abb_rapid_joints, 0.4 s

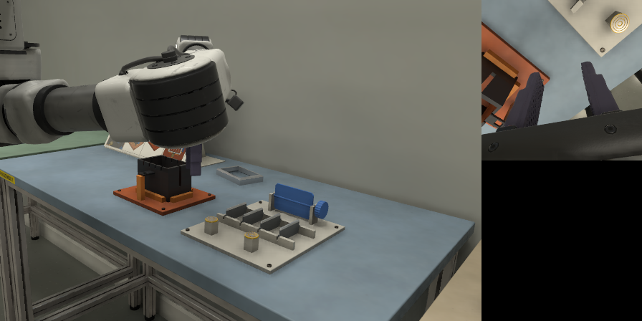R joints 90 96 -75 134 -75 96 83, 551 -127 120, 1 0 -100, -61 -79 -1, 42. Torso joints 563. Base. Camera -67 -678 346, 79 56 -25, 58 -81 4
MoveAbsJ [90.1,96.4,-74.5,133.5,-75.0,96.0,82.7], vmax, fine, tool0;
g_MoveTo 42.5;
Set_torso [562.8];
Set_base [0.0,0.0,0.0];

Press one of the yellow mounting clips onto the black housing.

MoveAbsJ [98.0,95.3,-75.7,133.3,-76.4,96.3,57.0], vmax, fine, tool0;
Set_torso [563.7];
